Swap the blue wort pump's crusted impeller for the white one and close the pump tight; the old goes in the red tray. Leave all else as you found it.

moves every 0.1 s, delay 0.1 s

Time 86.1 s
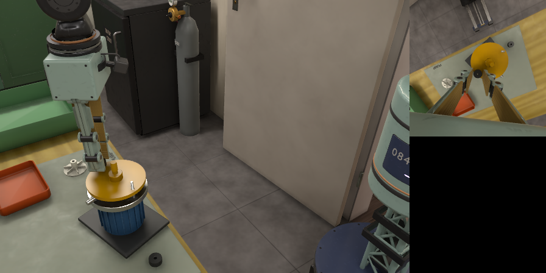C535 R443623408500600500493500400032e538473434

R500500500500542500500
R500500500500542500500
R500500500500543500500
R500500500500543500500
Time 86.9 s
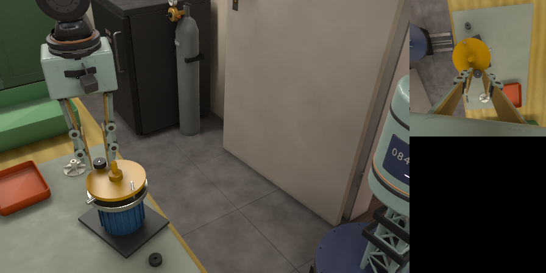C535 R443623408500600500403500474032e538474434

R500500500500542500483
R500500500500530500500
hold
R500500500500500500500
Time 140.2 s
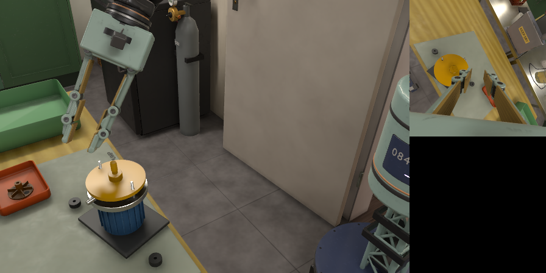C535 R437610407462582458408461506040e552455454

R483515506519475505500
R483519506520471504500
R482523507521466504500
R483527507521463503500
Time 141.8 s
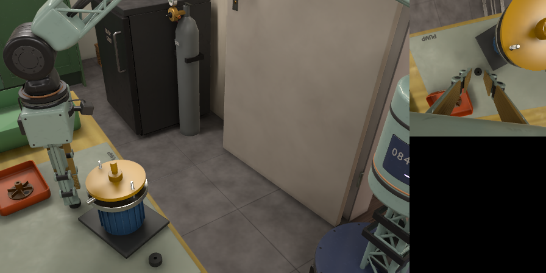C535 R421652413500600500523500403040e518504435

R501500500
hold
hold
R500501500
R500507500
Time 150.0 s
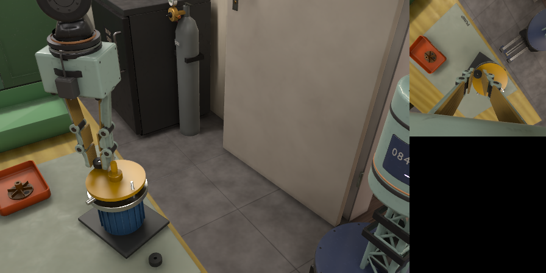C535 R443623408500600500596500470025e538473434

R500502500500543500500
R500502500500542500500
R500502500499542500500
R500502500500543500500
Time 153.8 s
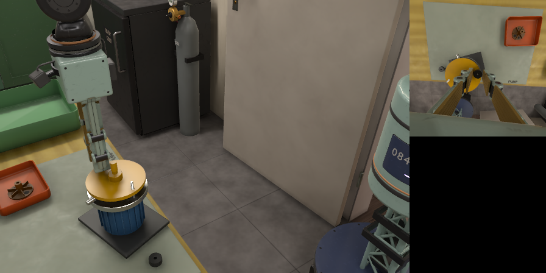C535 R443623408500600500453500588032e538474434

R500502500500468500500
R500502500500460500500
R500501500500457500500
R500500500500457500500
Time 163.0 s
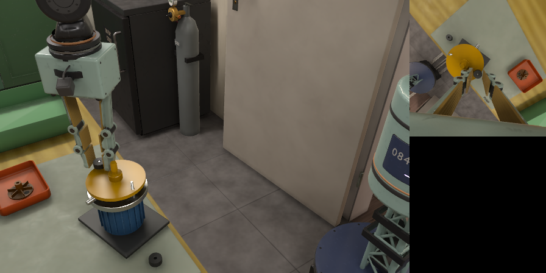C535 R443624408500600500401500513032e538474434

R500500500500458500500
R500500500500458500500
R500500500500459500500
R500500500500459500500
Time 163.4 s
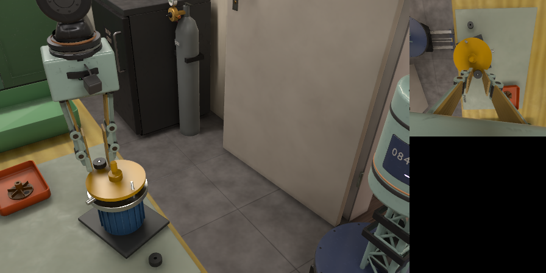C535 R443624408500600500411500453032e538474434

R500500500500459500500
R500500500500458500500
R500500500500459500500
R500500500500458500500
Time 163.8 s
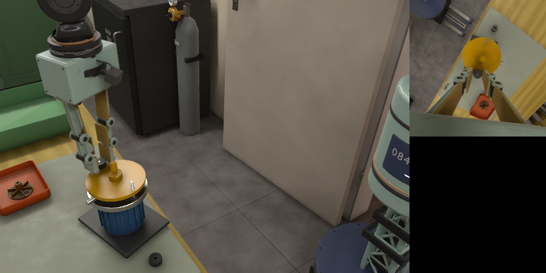C535 R443624408500600500453500412032e538474434

R500500500500459500500
R500500500500459500500
R500500500500459500500
R500500500500458500500
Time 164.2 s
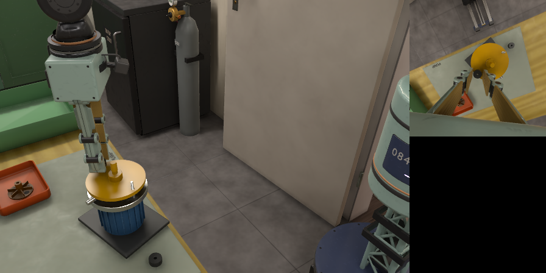C535 R443624408500600500511500401032e538474434

R500500500500458500500
R500500500500459500500
R500500500500459500500
R500500500501459500500
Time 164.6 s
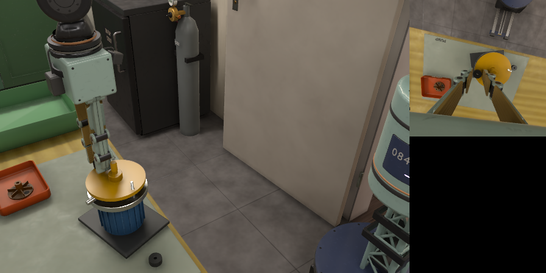C535 R443624408500600500566500425032e538474434

R500500500501458500500
R500500500500458500500
R500500500500459500500
R500500500500459500500
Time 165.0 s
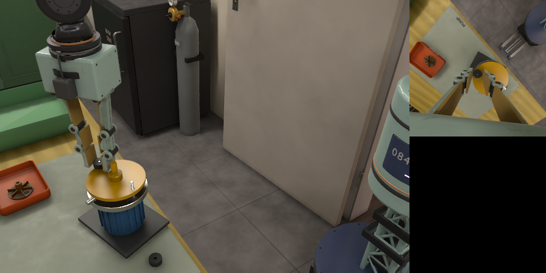C535 R443624408500600500597500476032e538474434

R500500500500458500500
R500500501500458500500
R500500500500459500500
R500500499500459500500
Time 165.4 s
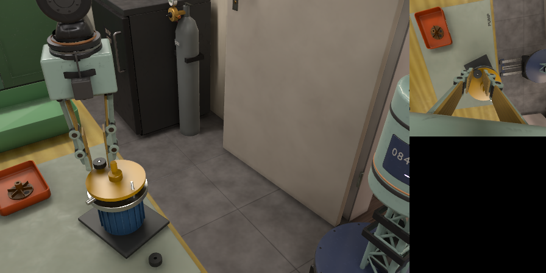C535 R443624408500600500594500535032e538474434

R500500500500459500500
R500500500500458500500
R500500500500458500500
R500500500500466500484
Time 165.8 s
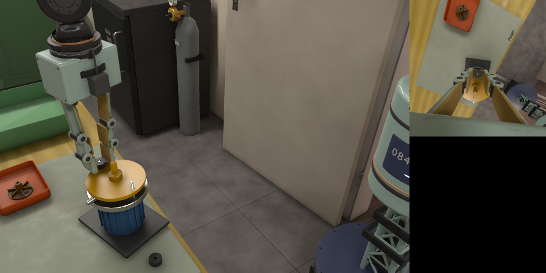C535 R443624408500600500558500582032e538474434

R500500500500483500500
R500500500500497500500
R499500500500504500500
R499500500500513500500
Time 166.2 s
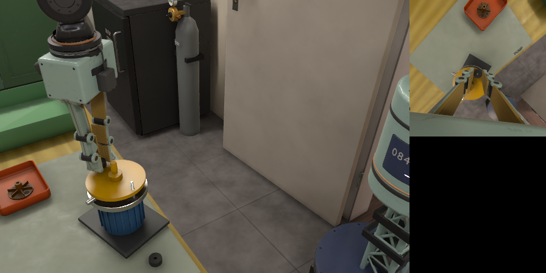C535 R443624408500600500530500595026e538474434

R499500500500527500500
R500500500500538500500
R500500500500542500500
R500500500500543500500
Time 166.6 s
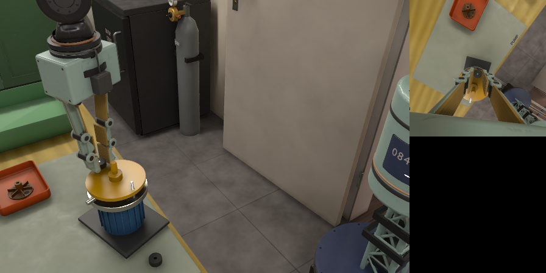C535 R443624408500600500560500580025e538474434

R500500500500543500500
R500500500500543500500
R500500500500543500500
R500500500500543500500
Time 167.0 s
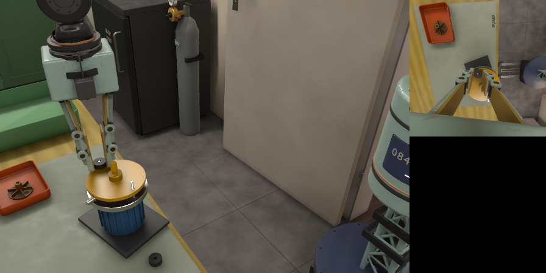C535 R443624408500600500595500530025e538474434

R500500501500543500500
R500500501500543500500
R500500500500543500500
R501500500500542500500
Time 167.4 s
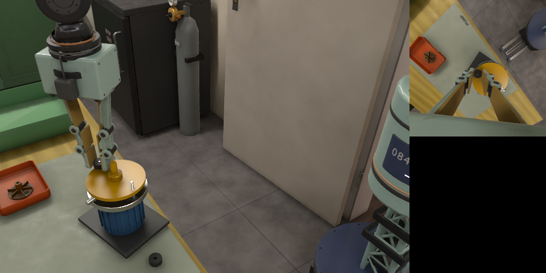C535 R443624408500600500595500469025e538474434

R501500500500542500500
R501500500500543500500
R501500500500543500500
R501500500500543500500
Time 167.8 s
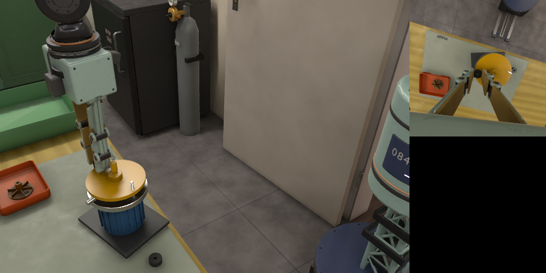C535 R443624408500600500559500419025e538474434

R501500500500542500500
R501500500500543500500
R501500500501543500500
R501500500501543500500
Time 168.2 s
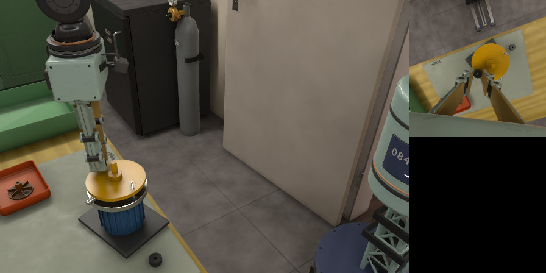C535 R443624408500600500501500400025e538474434

R501500500500542500500
R501500499500542500500
R501500499500542500500
R501500499500543500500
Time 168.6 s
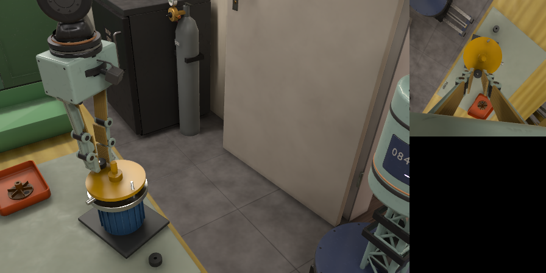C535 R443624408500600500443500418025e538474434

R501500499500543499500
R501500499500543499500
R501500499500542500500
R500500499500542499500
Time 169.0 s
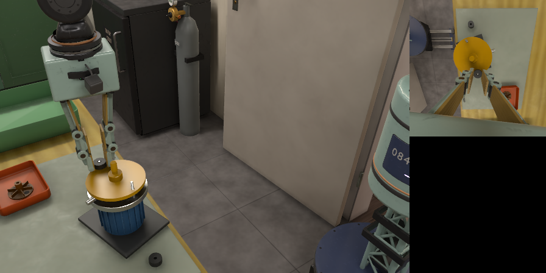C535 R443624408499600500406500466025e538474434

R500500499500543499500
R500500499500543500500
R500500499500543500500
R500500499500542500500
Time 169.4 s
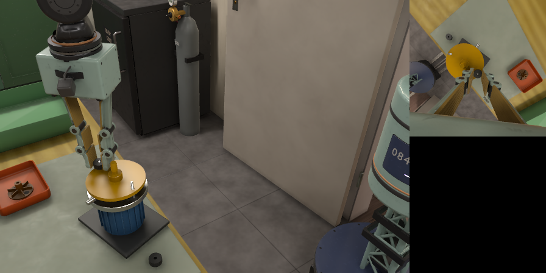C535 R443624408500600500404500527025e538474434

R500500499499543500500
R500500499499543500500
R500500499499536500500
R500500499499520500500
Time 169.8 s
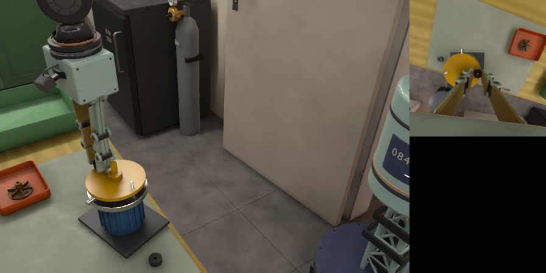C535 R443624408500600501437499578025e538474434

hold
hold
R500500499499500500510
R500500499499500500507
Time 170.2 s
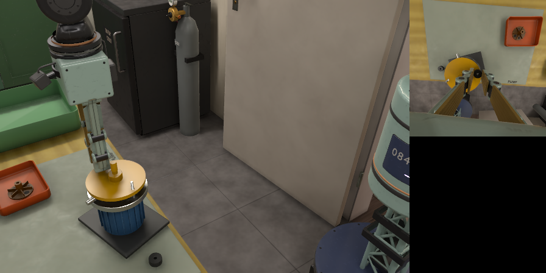C535 R443624408500600501452499588025e538474433

hold
hold
R499500501499498500500
R500500501500485500500
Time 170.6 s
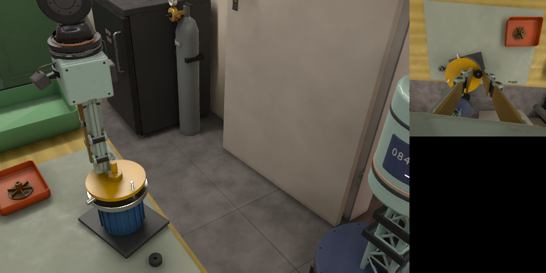C535 R443624408500600500452500588032e538474434

R500500500500469500500
R500500499500460500500
R500500500500457500500
R500500500500456499500
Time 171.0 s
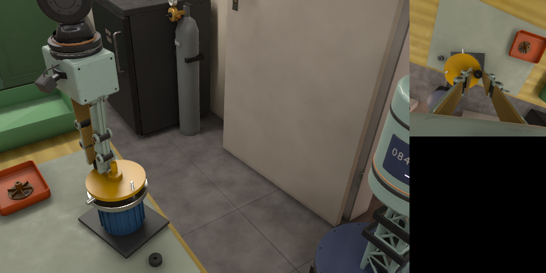C535 R443624408500600500424500565032e538474434

R500500500500457500500
R500500500500457500500
R500500500500457500500
R500499500500457500500
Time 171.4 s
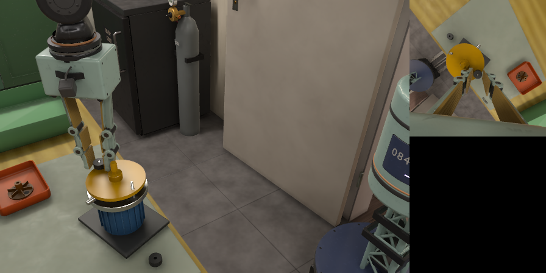C535 R443624408500600500400500508032e538474434

R500500500500457500500
R500500500500457500500
R500500500500457500500
R500500500500457500500
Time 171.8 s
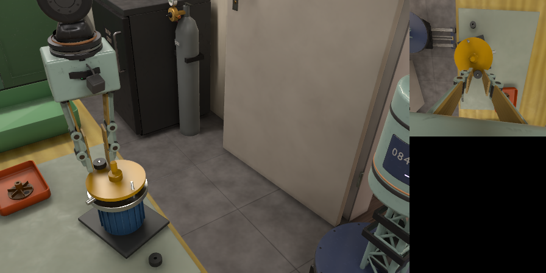C535 R443624408500600500415500448032e538474434

R500499500500457500500
R500500500500457500500
R500500500500457500500
R500500500500457500500
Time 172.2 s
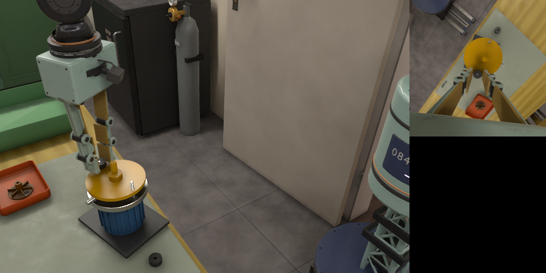C535 R443624408500600500461500408032e538474434

R500500500500457500500
R500500500500456500500
R500500501500456500500
R500500500500457500500
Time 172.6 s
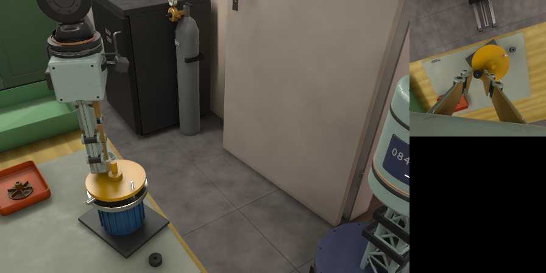C535 R443624408500600500523500403032e538474434

R500500500500457500500
R500500500500457500500
R500500500500457500500
R500500500500457500500
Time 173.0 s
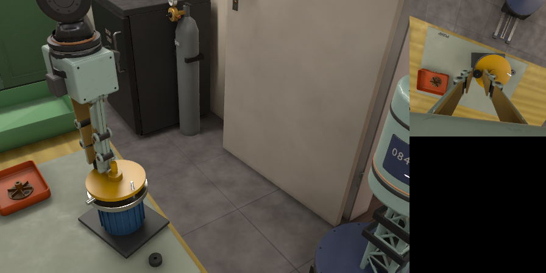C535 R443624408500600500576500435032e538474434

R500500500500457500500
R500500500500457500500
R500500500500457500500
R500499500500457501500
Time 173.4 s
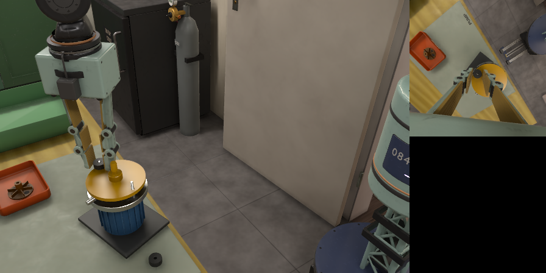C535 R443624408500600500600500491032e538474434

R500500500500457501500
R500500500500457500500
R500500500500456500500
R500500500500457500500
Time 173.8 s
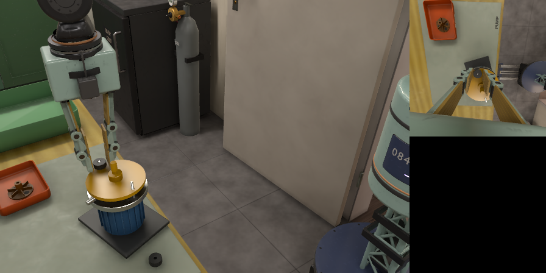C535 R443624408500600500586500551032e538474434

R500499500500457500500
R499500500500458500484
R500500500500471500500
hold
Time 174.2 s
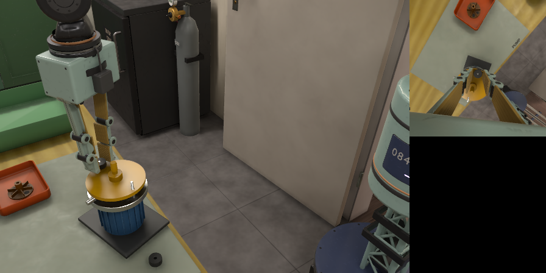C535 R443624408500600500540500592031e538474434

R500500500500501500500
R500500500500506500500
R500500500500518500500
R500500500500532500500
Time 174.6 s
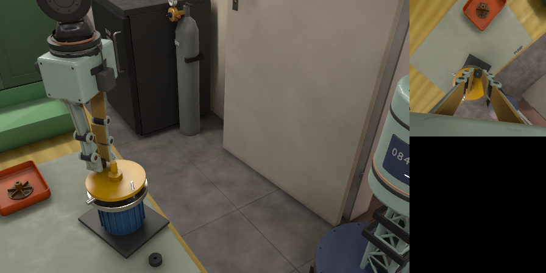C535 R443624408500600500533500594025e538474434

R500500500500541500500
R500500500500543500500
R500500500500543500500
R500500500500542500500
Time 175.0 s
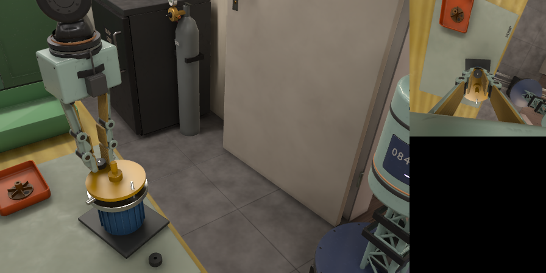C535 R443624408500600500576500565025e538474434

R500500500500542500500
R500500500500543500500
R500500500500543500500
R500500500500543500500
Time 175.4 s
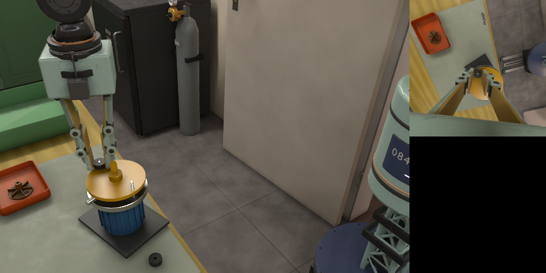C535 R443624408500600500600500509025e538474434

R500500500500542500500
R500500500500543500500
R500500500500543500500
R500500500500542500500
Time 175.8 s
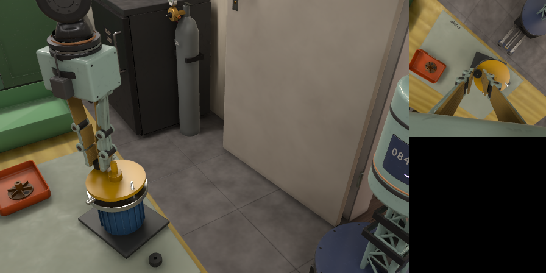C535 R443624408500600500586500449025e538474434

R500500500500542500500
R501500500500543500500
R501500500500543500500
R501500500500543500500
